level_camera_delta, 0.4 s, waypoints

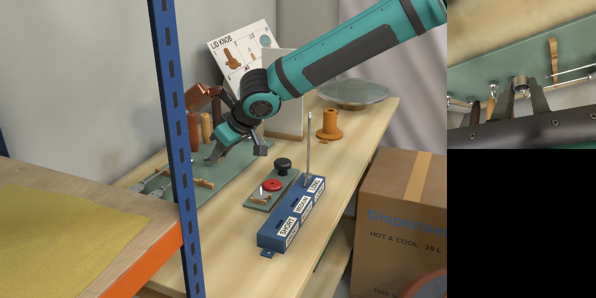R -41 476 945, -44 81 39, -65 0 -76, 25. Camera 545, -3 44 90, 100 6 0

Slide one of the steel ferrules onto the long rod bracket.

R620389442500477500477
